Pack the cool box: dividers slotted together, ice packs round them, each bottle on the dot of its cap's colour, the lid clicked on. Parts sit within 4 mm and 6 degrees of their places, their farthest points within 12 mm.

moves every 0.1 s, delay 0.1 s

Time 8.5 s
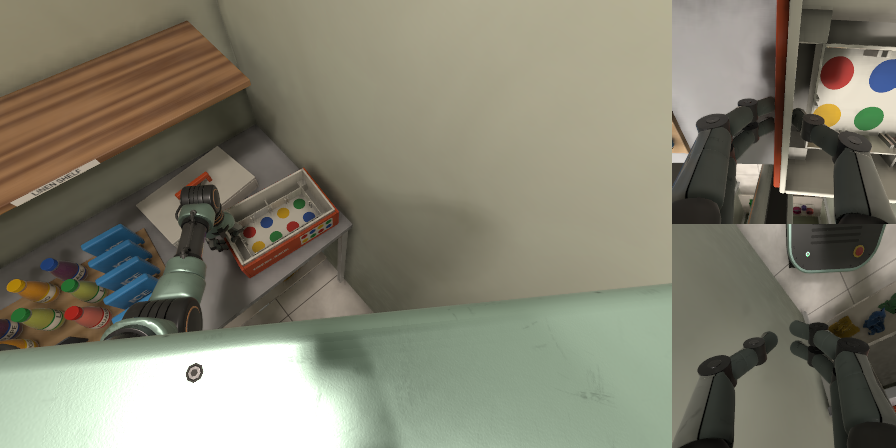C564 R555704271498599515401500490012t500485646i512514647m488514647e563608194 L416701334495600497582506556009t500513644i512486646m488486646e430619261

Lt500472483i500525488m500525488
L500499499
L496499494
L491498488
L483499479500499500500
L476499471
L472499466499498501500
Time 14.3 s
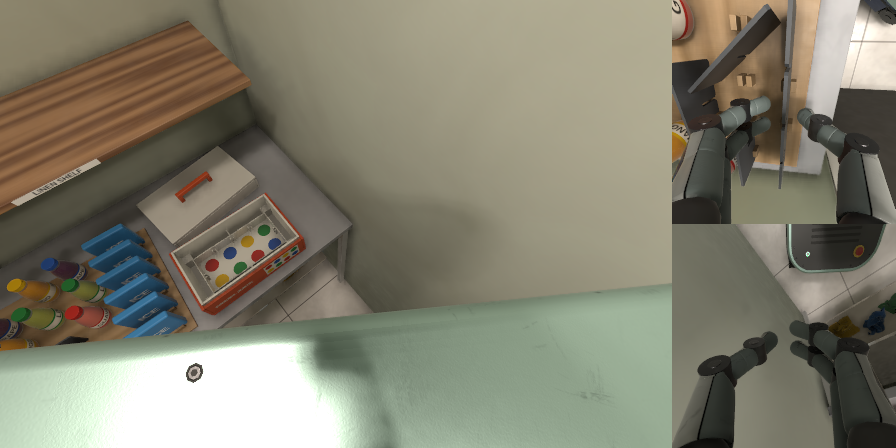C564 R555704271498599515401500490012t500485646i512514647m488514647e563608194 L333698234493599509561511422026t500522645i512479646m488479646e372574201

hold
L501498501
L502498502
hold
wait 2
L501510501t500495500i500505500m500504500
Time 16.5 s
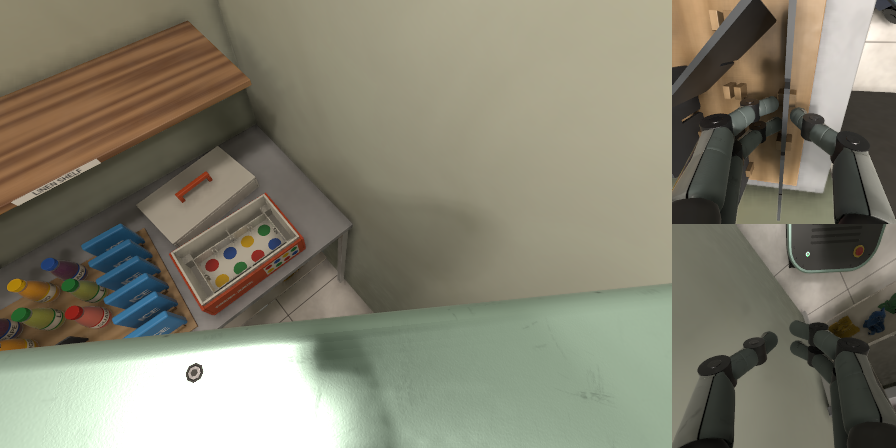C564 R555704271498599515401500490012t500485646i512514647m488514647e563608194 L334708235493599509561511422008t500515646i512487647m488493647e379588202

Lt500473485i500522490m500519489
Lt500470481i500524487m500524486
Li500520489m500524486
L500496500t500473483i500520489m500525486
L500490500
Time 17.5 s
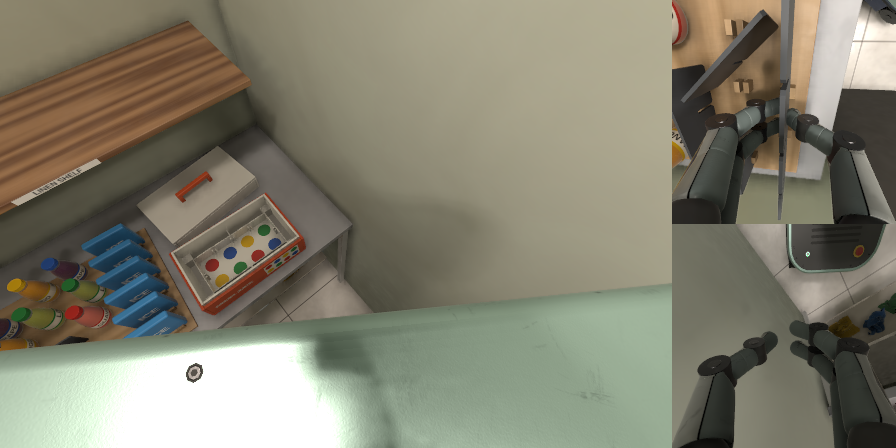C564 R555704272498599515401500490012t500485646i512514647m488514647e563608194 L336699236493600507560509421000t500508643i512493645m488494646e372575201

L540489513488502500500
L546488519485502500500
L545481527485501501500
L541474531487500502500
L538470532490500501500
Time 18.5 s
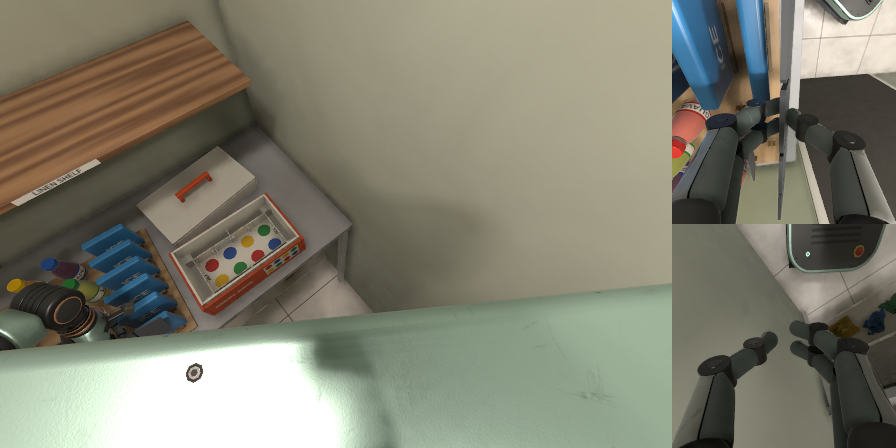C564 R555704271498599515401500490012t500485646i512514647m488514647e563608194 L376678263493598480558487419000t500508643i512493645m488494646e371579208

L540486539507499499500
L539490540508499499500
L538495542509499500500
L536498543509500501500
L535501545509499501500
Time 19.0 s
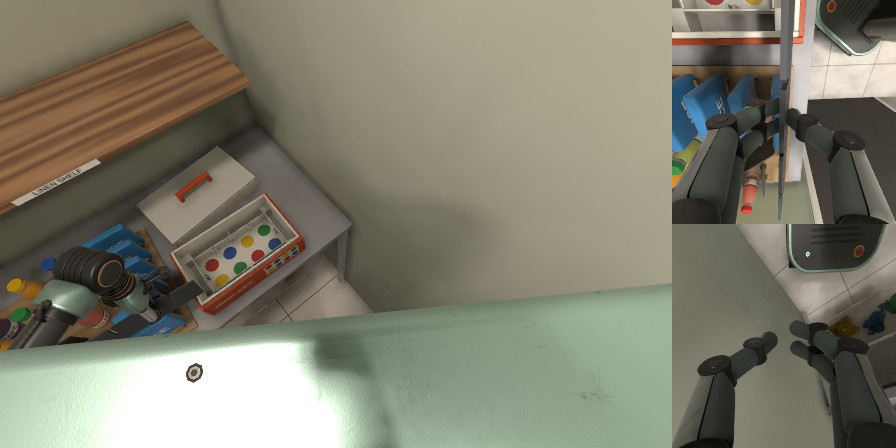C564 R555704271498599515401500490012t500485646i512514647m488514647e563608194 L395674285494600494558498419000t500508643i512493645m488494646e390604210

L534502546508499501500
L534504546506499501500
L534504547505499501500
L534505546504499501500
L533507545503498502500
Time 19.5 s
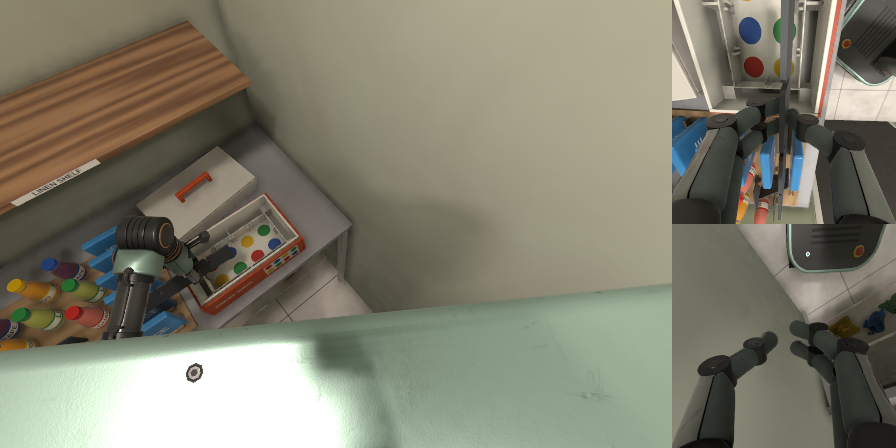C564 R555704271498599515401500490012t500485646i512514647m488514647e563608194 L412676309493600504560508420000t500508643i512493645m488494646e420622227

L532510544t500474484i500521488m500525485
L532513545502499501500
L528517540503499500500
L523520534
L517519526502499499500
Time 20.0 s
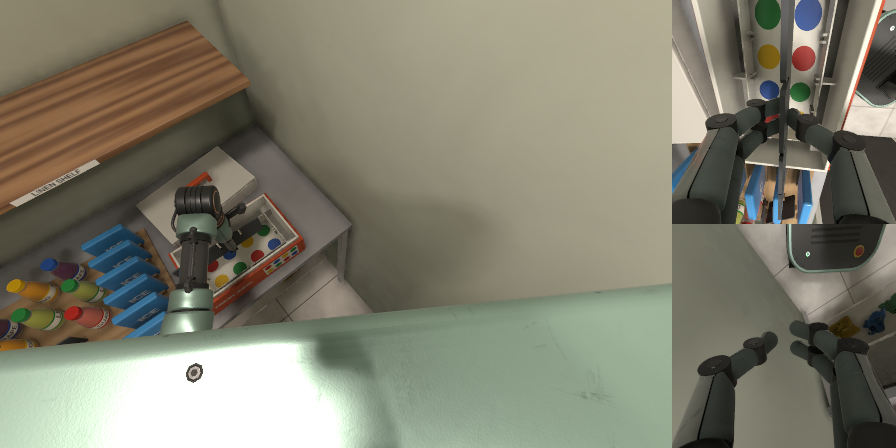C564 R555705271498599515401500490012t500485646i512514647m488514647e562608194 L426684330492599507562511422000t500508643i512494645m488494646e439623247

L511515517
L505508508
hold
hold
hold
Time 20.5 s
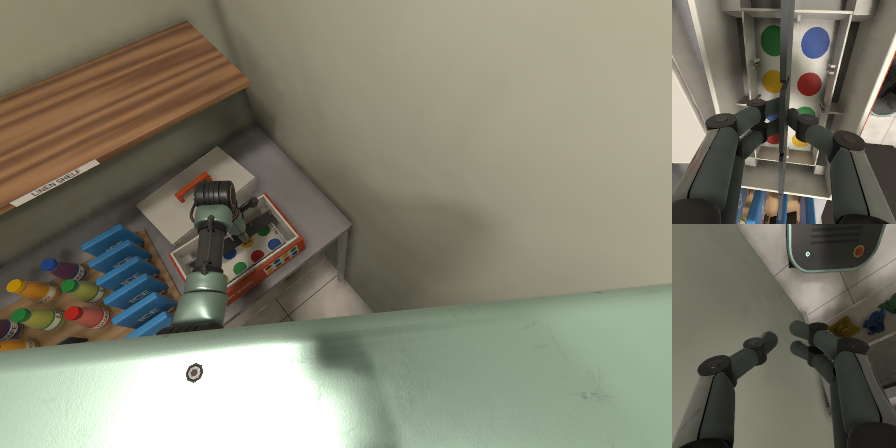C564 R555705271498599515401500490012t500485646i512514647m488514647e562608194 L429688335492599508562511422000t500508643i512494645m488494646e441622251

hold
hold
L499500499
L498500498
L499499498
hold
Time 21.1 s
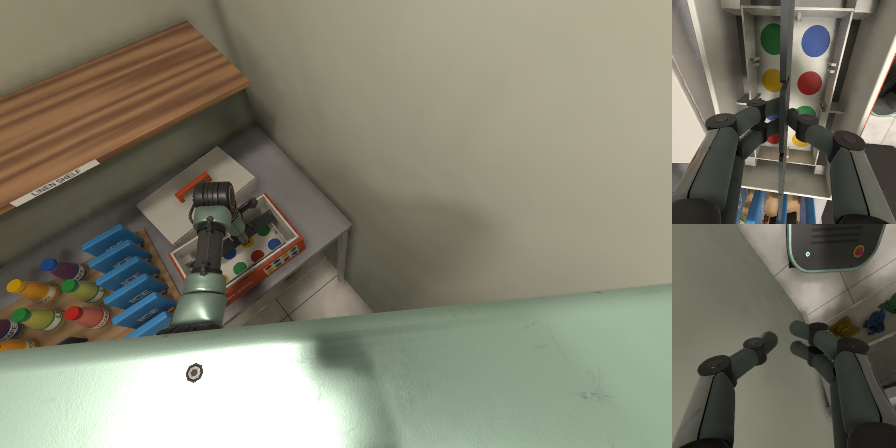C564 R555705271498599515401500490012t500485646i512514647m488514647e562608194 L429688335492599508562511422000t500508643i512494645m488494646e440622251

hold
L498500499503501496500
L497501498505502493500
L496505497504502494500
L498509498
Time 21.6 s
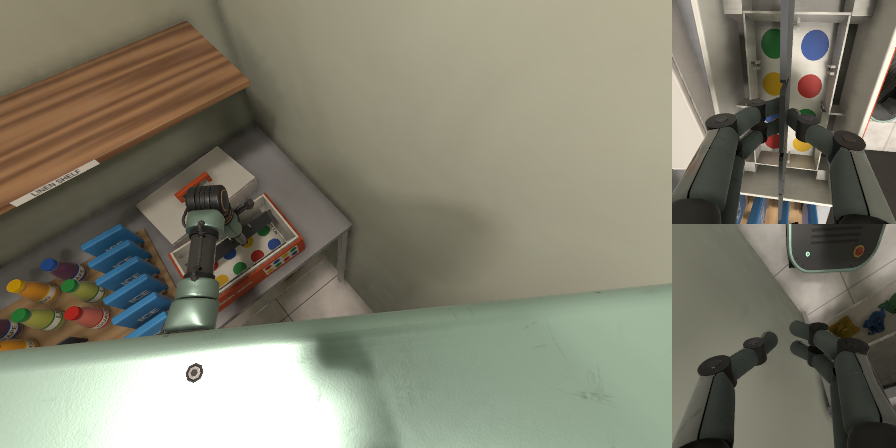C564 R555705271498599515401500490012t500485646i512514647m488514647e562608194 L428689334499599512561511422000t500508643i512494645m488494646e436623248

L500510499
L501508500
L501504500
Lt500475485i500522487
hold
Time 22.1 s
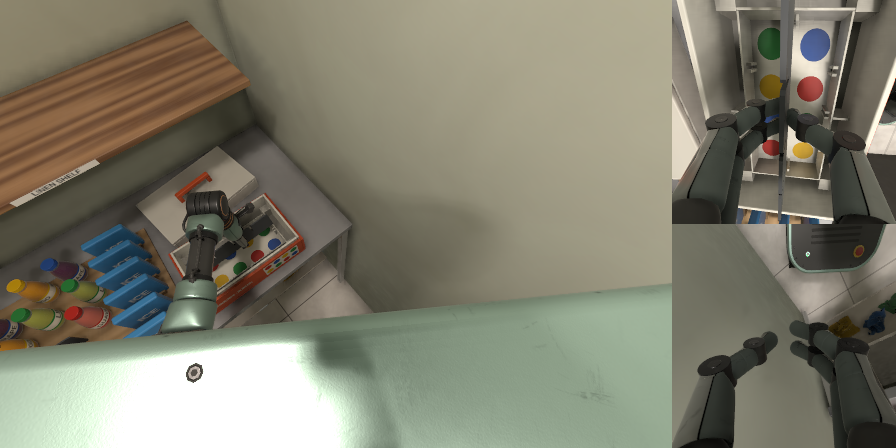C564 R555705271498599515401500490012t500485646i512514647m488514647e562608194 L428693334499599513561510422000t500508643i512494645m488494646e436623249

hold
L500500499
L500503499
L500505500
L500505500
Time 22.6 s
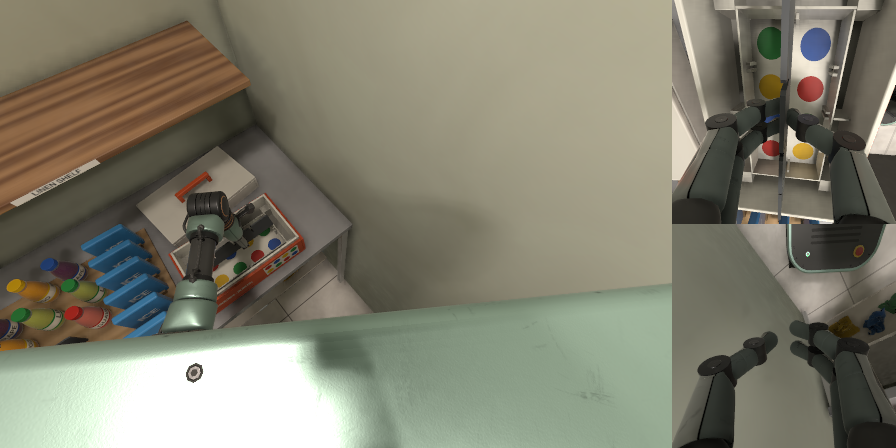C564 R555705271498599515401500490012t500485646i512514647m488514647e562608194 L428694335499599513561510422000t500508643i512494644m488494646e436623249

L500505499
L500505499
L500505499
L500504499
L500503499
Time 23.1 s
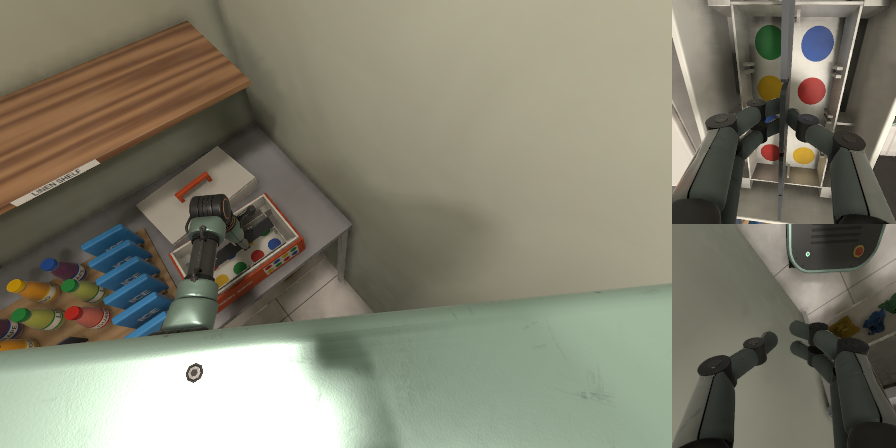C564 R555705271498599515401500490012t500485646i512514647m488514647e562608194 L428697335499599513561510422000t500509643i512494644m488494645e436623250

L500502498
L501501496
L502501495500499500500
L501501496
L499501498499500501500
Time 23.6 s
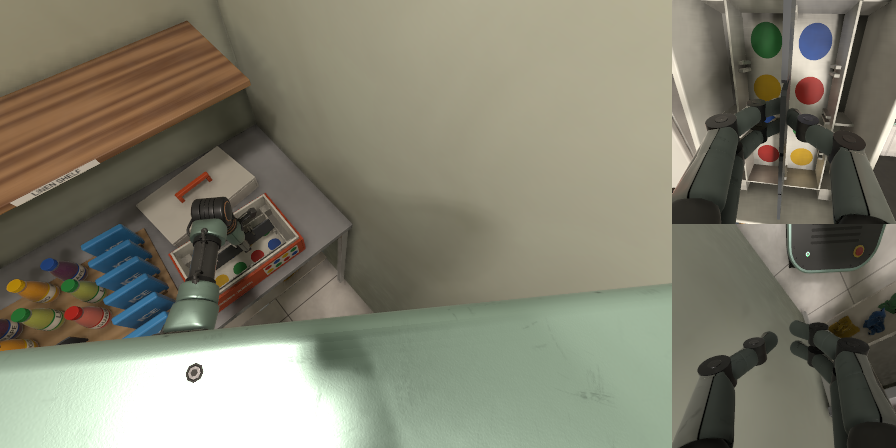C564 R555705271498599515401500490012t500485646i512514647m488514647e562608194 L428698333499599513562510422000t500509643i512494644m488494646e437623249

L499502500498500502500
L499503501498500503500
L499504501498500503500
L500504501498500502500
hold
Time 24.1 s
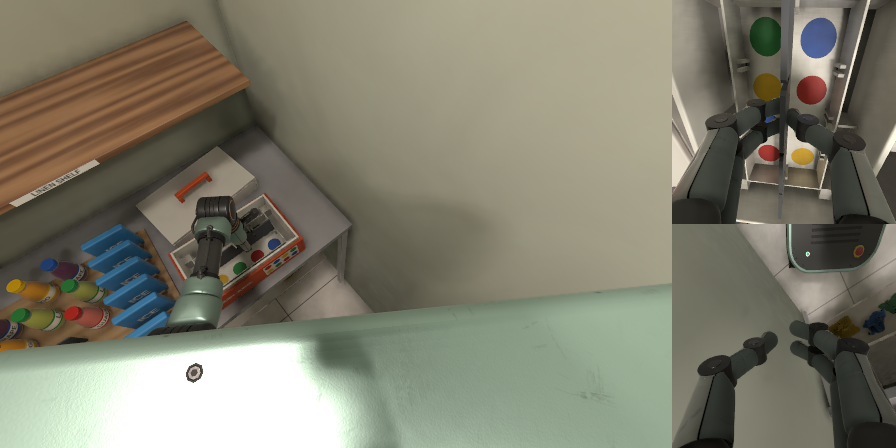C564 R555705271498599515401500490012t500485646i512514647m488514647e562608194 L428700334495599509561510422000t500509643i512494644m488494645e438622252

L499500500499500501500
L499499500500499501500m500526484
L498500501
L499500500500499500500
L500500499500500500500
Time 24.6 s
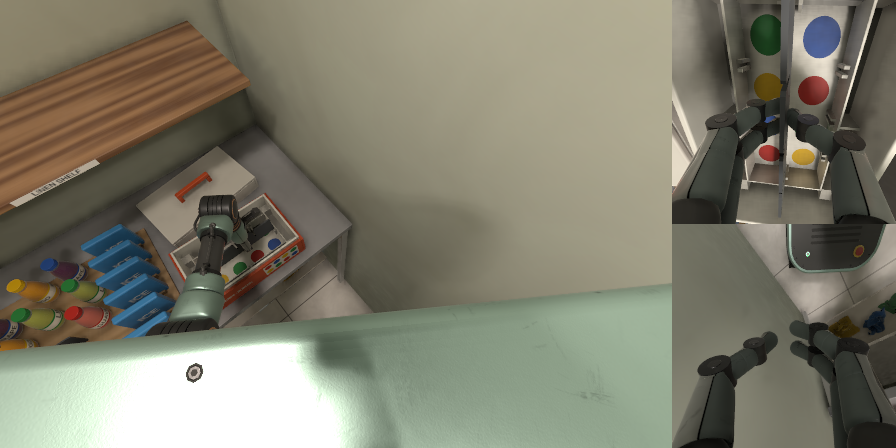C564 R555705271498599515401500490012t500485646i512514647m488514647e562608194 L427701335494599508562510422000t500509643i512494644m488494645e438622254

L502501498500501500500
L502502498500502501500
L502503499
L502505500499500501500
L502505501
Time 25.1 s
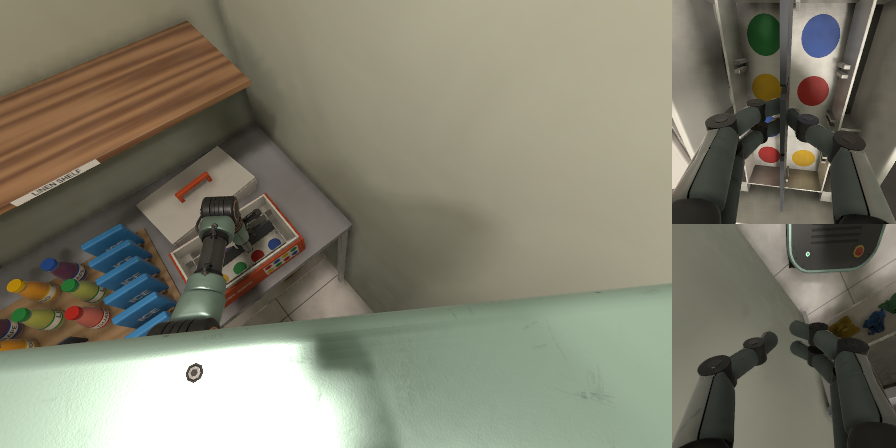C564 R555705271498599515401500490012t500485646i512514647m488514647e562608194 L428702335494599508561510421000t500509643i512494644m488494645e438622254

L500499500500500500500
L501499500500500500500
hold
hold
hold
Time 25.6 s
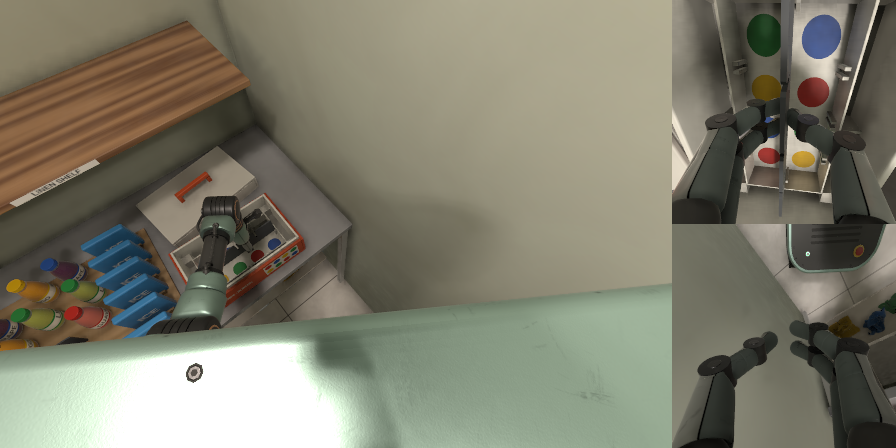C564 R555705271498599515401500490012t500485646i512514647m488514647e562608193 L428703334493599508561510421000t500509643i512494644m488494645e439621254

hold
L500489499
L500480499
L500476499501500498500
L499480499503500496500
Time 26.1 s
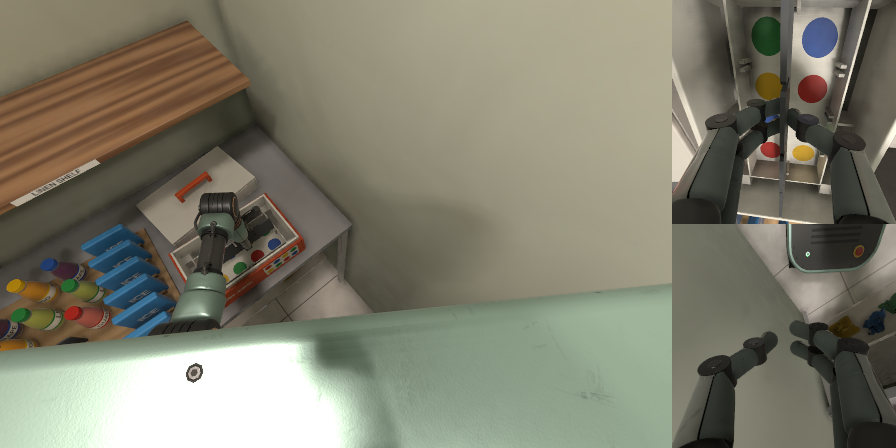C564 R555705271498599515401500490012t500485646i512514647m488514647e562608194 L428696335494599508561510422000t500509643i512494644m488494645e439622252

L498486498503500496500
L499491498503500497500t500475486
L500495499
hold
hold
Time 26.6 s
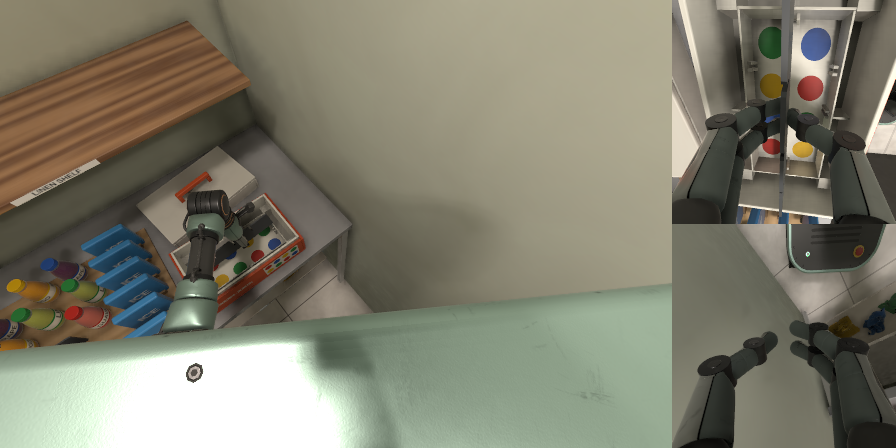C564 R555704271498599515401500490012t500485646i512514647m488514647e563608194 L428693335499599512562510422000t500509644i512494644m488495645e437623249

hold
hold
hold
L501500499
hold
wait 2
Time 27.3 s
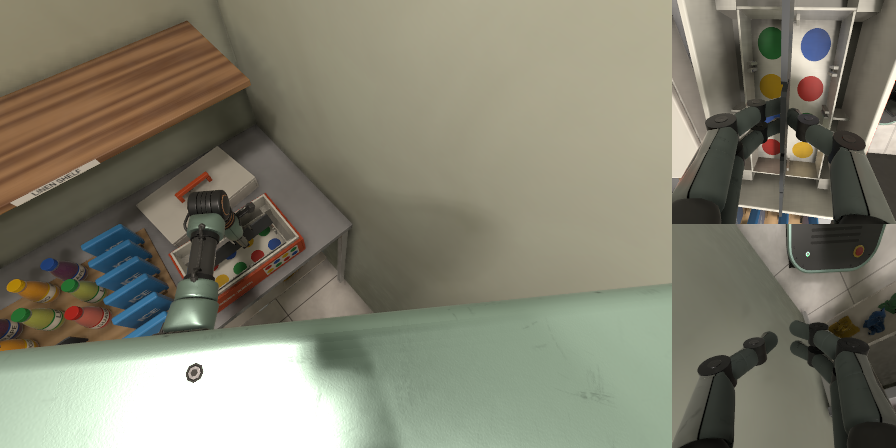C564 R555705271498599515401500490012t500485646i512514647m488514647e562608194 L428693335499599512562510422000t500509644i512494644m488495645e437623249

L500500499
L500502499499500500500
L500504499498501500500
L501505499498501500500
L501505499
L500505500
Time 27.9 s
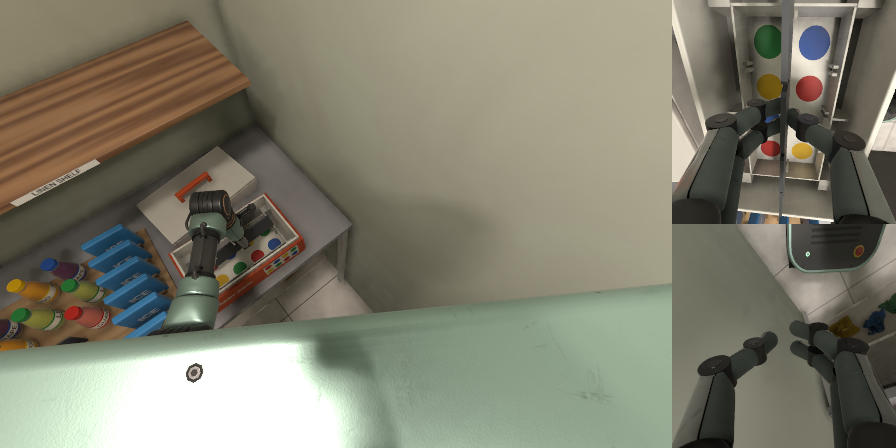C564 R555705271498599515401500490012t500485646i512514647m488514647e562608194 L428695334499600510561508421000t500509644i512494644m488495645e437622251

L500505500
L500504499
L500503499
L499502500
L497501501
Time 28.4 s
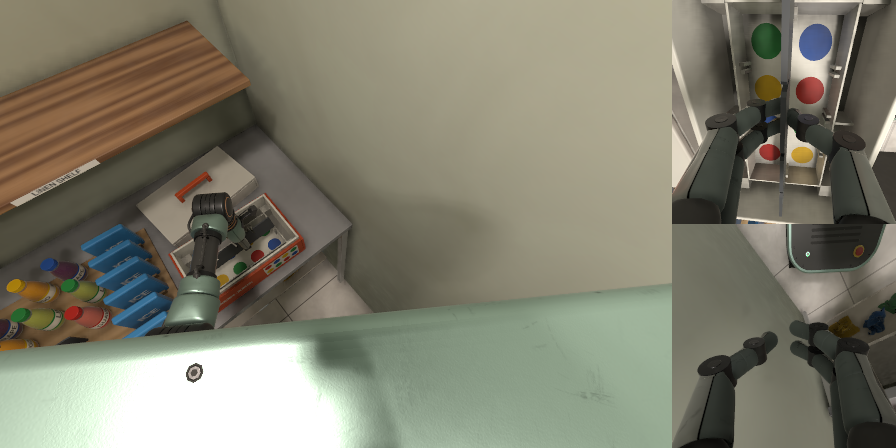C564 R555705271498599515401500490012t500485646i512514647m488514647e562608194 L428698335499599510561509421000t500509644i512494644m488495645e437622252

L496500502
L497501500499500501500
L498501498
L501502497499500502500
L502503498498500503500
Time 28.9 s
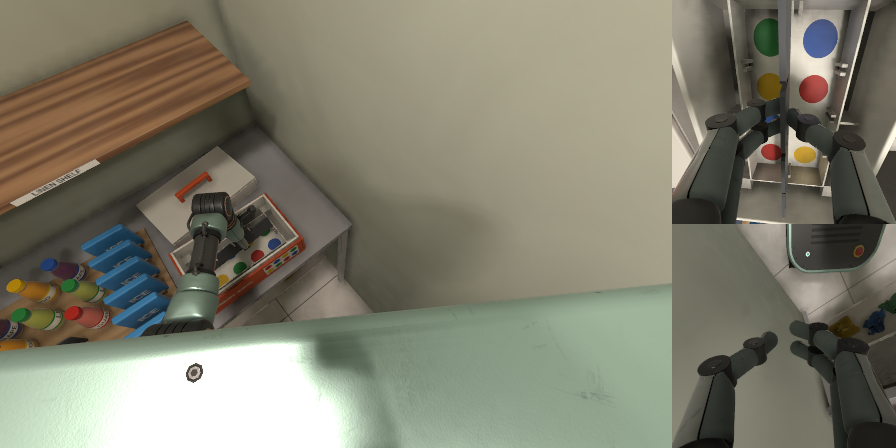C564 R555705271498599515401500490012t500485646i512514647m488514647e563608194 L427699335498600509561509421000t500509644i512494644m488495645e436622253

L503504498497500503500
L502503499498500502500
L501502499499500502500
L501501499
L501500498500501501500
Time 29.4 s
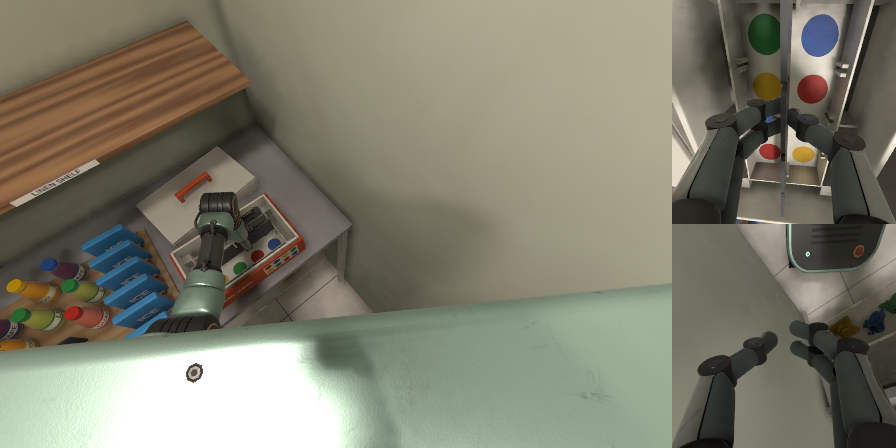C564 R555705271498599515401500490012t500485646i512514647m488514647e562608194 L428701335494600506561508421000t500509644i512494644m488495645e438621255

L502499497500502500500
hold
L501500499500500500500
L500501501500498500500
L500502502499498500500
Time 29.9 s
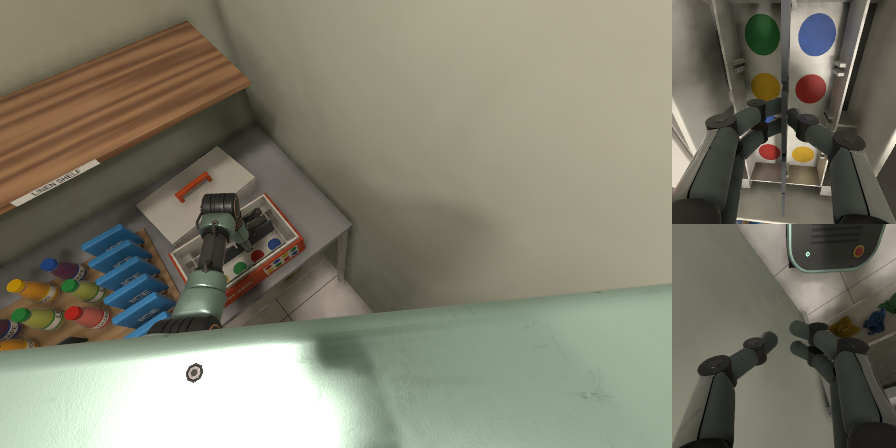C564 R555705271498599515401500490012t500485646i512514647m488514647e562608194 L428701334494600506560508421000t500509644i512494644m488495645e439621255

L500503502
L501505501499500501500
L501505500
L501505499500500501500
L500505499
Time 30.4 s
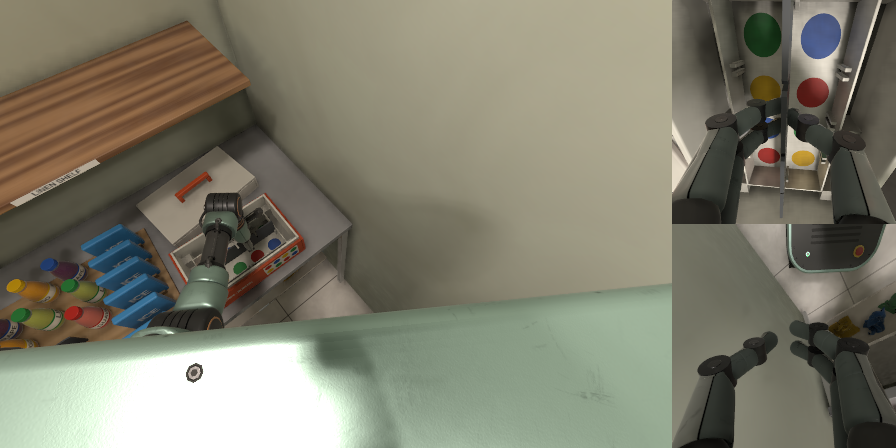C564 R555705271498599515401500490012t500485646i512514647m488514647e562608194 L429704335493600504561508421000t500509644i512494644m488495645e439620257

L500505499
L500504500
L500505499
L500505499
L500504499
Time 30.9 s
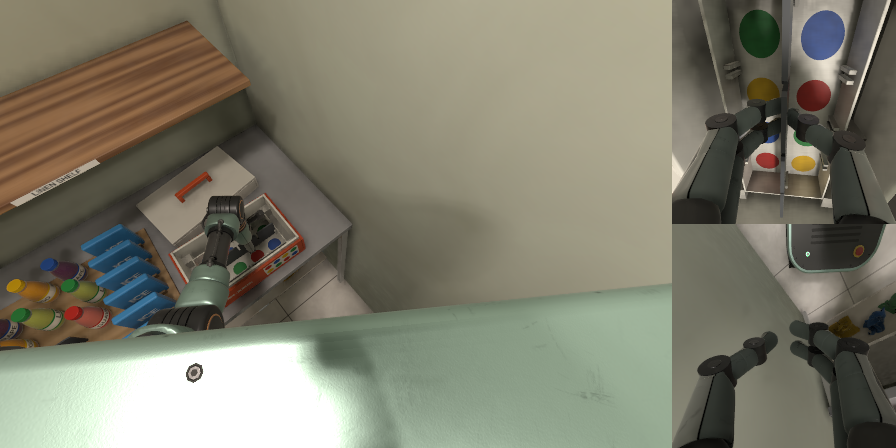C564 R555705271498599515401500490012t500485646i512514647m488514647e562608194 L429707335492600504561508421000t500509644i512494644m488495645e439620259

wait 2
L500500499t500479489i500518490m500521487
Lt500492497i500507497m500509496
Lt500501500i500499500m500499500
L500498499t500502500i500498500m500498500
L500492499t500503500i500497500m500497500
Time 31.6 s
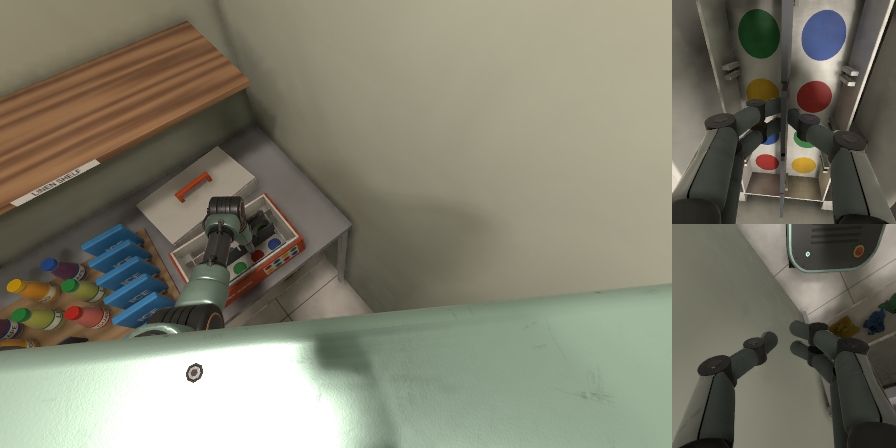C564 R555705271498599515401500490012t500485646i512514647m488514647e562608194 L428707335492600504561508421002t500511644i512492645m488493646e439620259

L500484499t500503500i500496500m500497500
L500476500t500507500i500493501m500491500
L499474498t500506501
L493472492500501501500t500504501i500495502m500493501
L485474483499503501500i500497501
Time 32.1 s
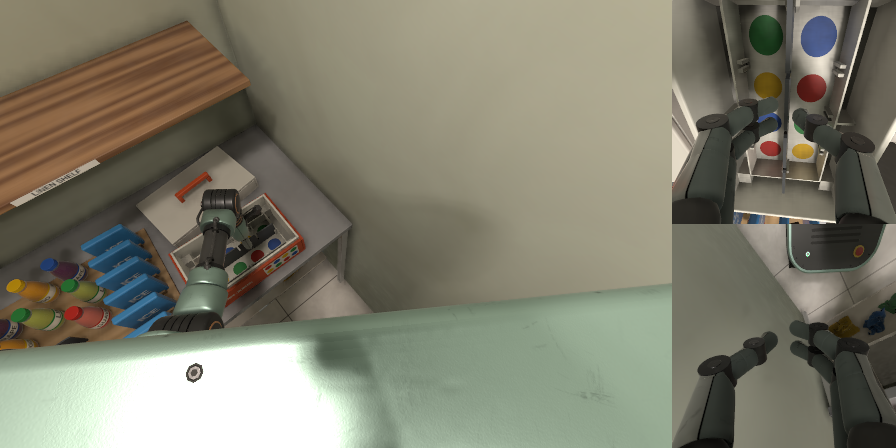C564 R555705271498599515401500490012t500485646i512514647m488514647e562608194 L427696334492600505560509421016t500518645i512485646m488484646e439622254

L475477473499505502500i500498501
L466481465498507503500i500498500
L462485460498508504500
L460488458498508504500
L460490458498508504500
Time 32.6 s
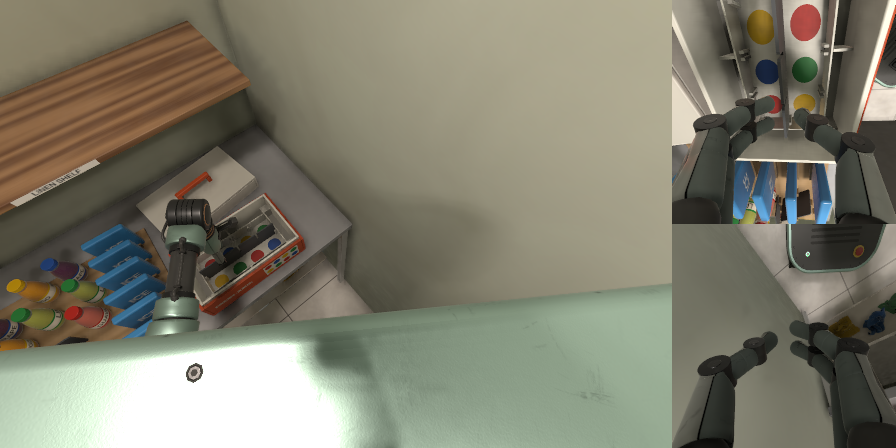C564 R555704271498599515401500490012t500485646i512514647m488514647e563608194 L411687317487599503550509414019t500519645i512482646m488483647e427624236

L460491457497509504500
L461492458497509504500
L461493458497508504500
L461494459497508504500
L460494458497508504500
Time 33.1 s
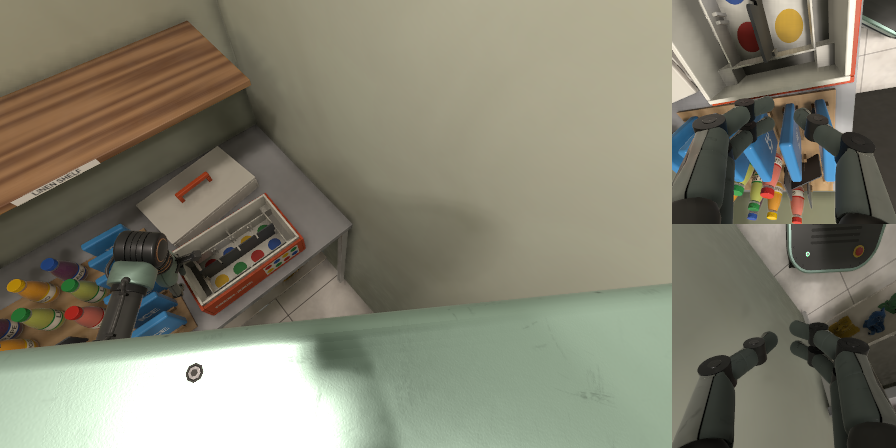C564 R555704271498599515401500490012t500485646i512514647m488514647e563608194 L391683296480598501535508407019t500519645i512482646m488483647e404615216

L460494458497509504500
L460494459498509504500
L460496459497509504500
L460498459497509503500
L460503460497510503500
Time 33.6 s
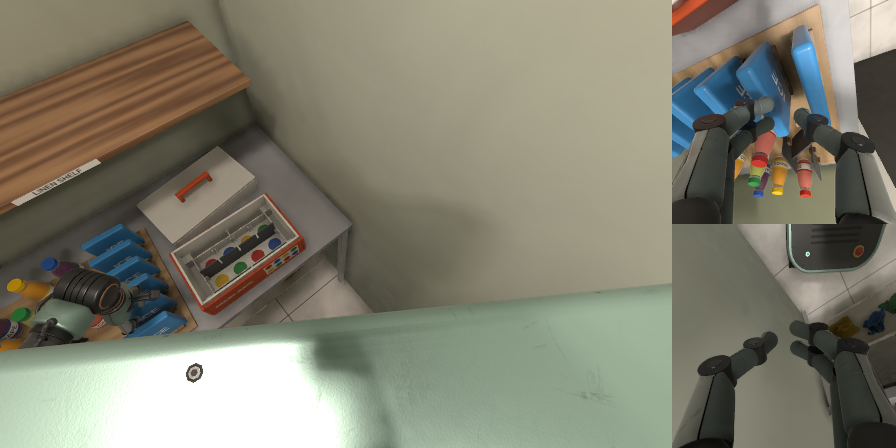C564 R555704271498599515401500490012t500485646i512514647m488514647e563608194 L370681274474597500520505402019t500519645i512482646m488483647e379589204

L460508462497510501500
L461517465497511498500
L462523469498512495500
L468523476500513492500
L473520481502513489500
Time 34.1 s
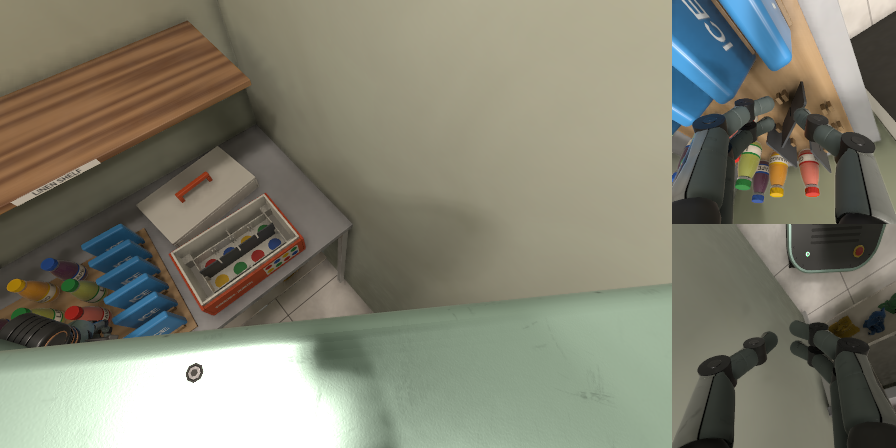C564 R555704271498599515401500490012t500485646i512514647m488514647e563608194 L350690257479598502499502400019t500519645i512482646m488483647e370574204

L479516488503512488500
L483513492504511488500
L488510495504510489500
L492507496504508492500
L497504498503505495500
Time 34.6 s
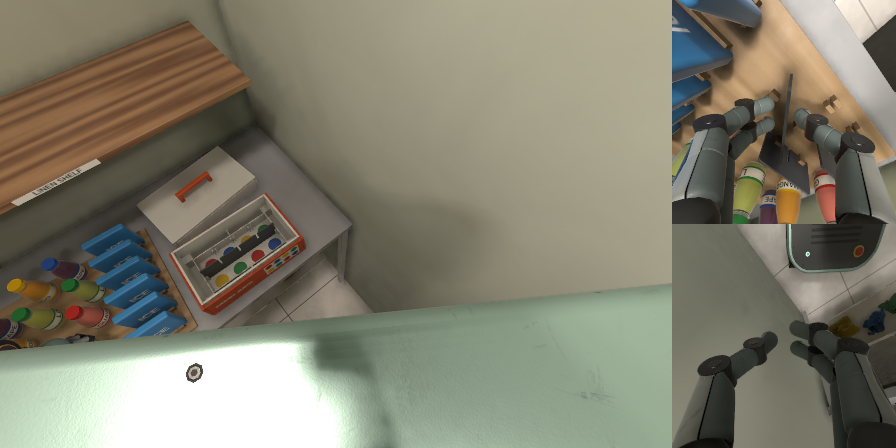C564 R555704271498599515401500490012t500485646i512514647m488514647e563608194 L342697253500599510483510402019t500519645i512482646m488483647e373579205

hold
hold
hold
L501499501
hold
L500503500t500499500i500501500m500501500
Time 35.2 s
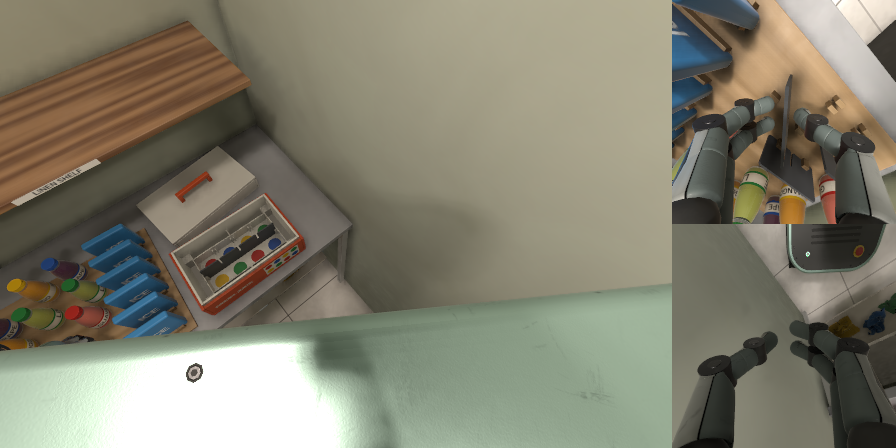C564 R555704271498599515401500490012t500485646i512514647m488514647e563608194 L341698253502599511481512403019t500519645i512482646m488483647e373580205

L498515500t500491497i500506498m500507498
L498525500t500497500i500503500m500503500
L500527500t500490496i500508497m500508497
L501520500t500503502i500498501m500499501
L501511500t500503501i500499501
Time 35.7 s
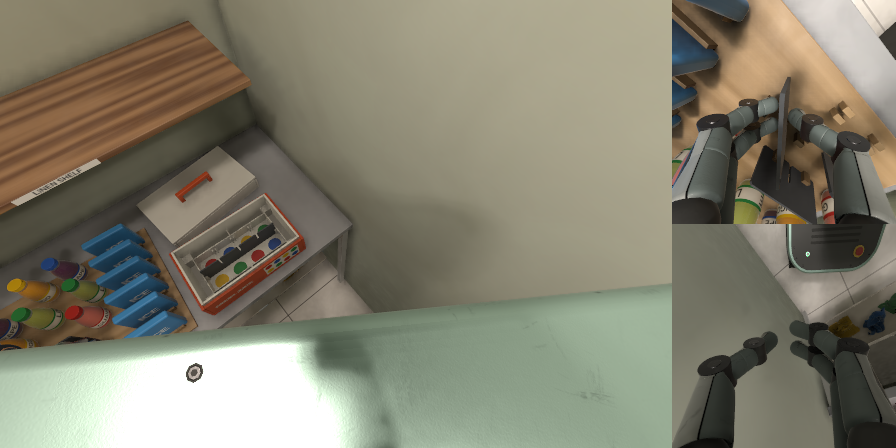C564 R555704271498599515401500490012t500485646i512514647m488514647e563608194 L341708253502599512481512403005t500511643i512488645m488489645e380593209

hold
Lt500502501
L501499500
hold
Lt500495500i500505500m500505500
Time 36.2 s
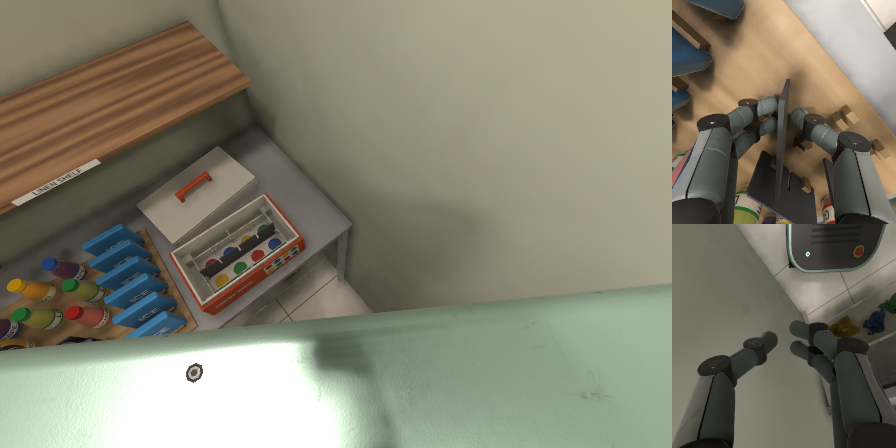C564 R555704271498599515401500490012t500485646i512514647m488514647e563608194 L341709253502599511481512403013t500516646i512485646m488486647e381594209

hold
L501500500t500495500i500505500m500505500
Lt500495500i500505500m500506500
Lt500495500i500505500m500505500
Lt500499500i500505500m500501500
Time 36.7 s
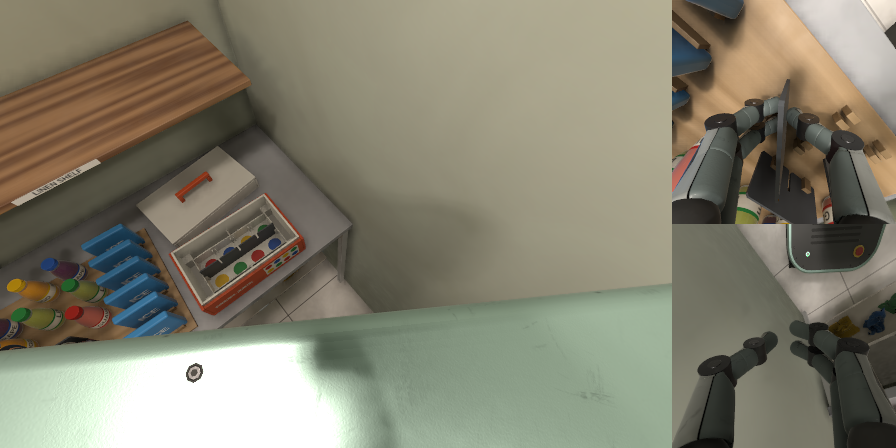C564 R555704271498599515401500490012t500485646i512514647m488514647e563608194 L340710253502599511481512403001t500510646i512491647m488492648e381595210

Lt500491495i500506497m500508496
Lt500479488i500515492m500517491
Lt500468479i500523486m500525485
Lt500469479i500524486m500526485
L501496500
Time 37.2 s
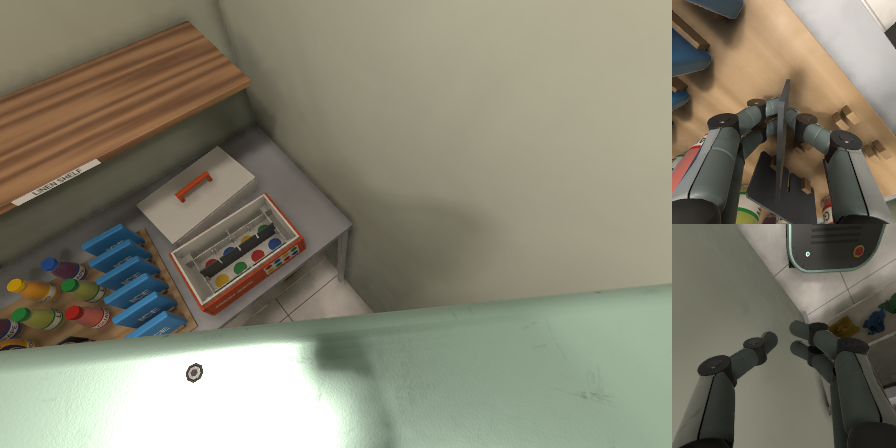C564 R555704271498599515401500490012t500485646i512514647m488514647e563608194 L341710253502599511481512403000t500508645i512493646m488493646e381595209

L501489500
L501481500i500524486
L502475501499501500500
L505471502496502500500
L511467507491504499500
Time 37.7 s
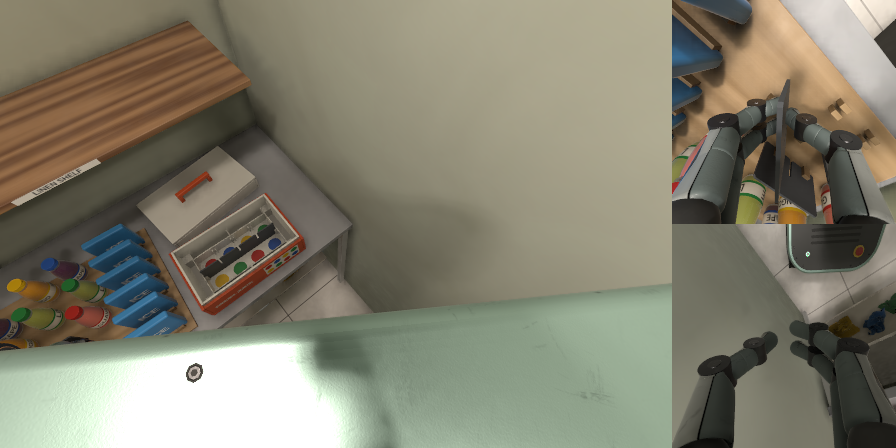C564 R555704271498599515401500490012t500485646i512514647m488514647e563608194 L341701253502600509480509403000t500508645i512493646m488493646e375585206

L517465513486506498500
L520464521484507498500
L522464528485508498500
L525463535488509499500
L528465536493508499500
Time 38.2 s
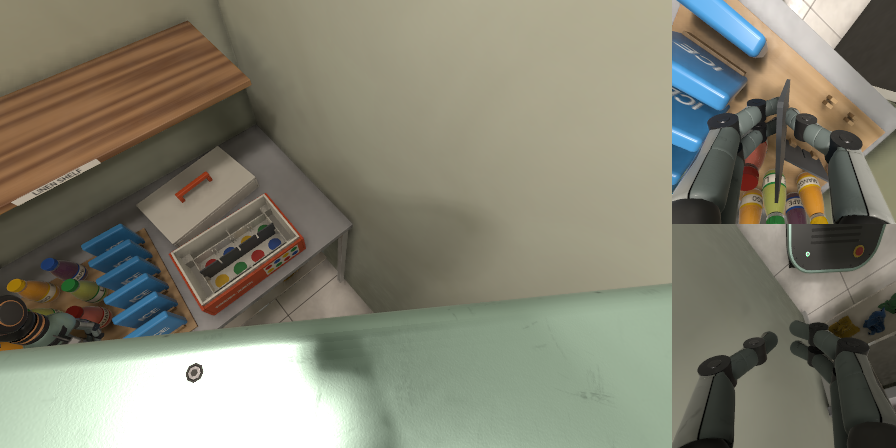C564 R555704271498599515401500490012t500485646i512514647m488514647e563608194 L351683264504599485467487406000t500508644i512493646m488493646e369577212

L532471538499507499500
L536478538503507499500
L541486539506507500500
L543492539508508500500
L545498538509508499500
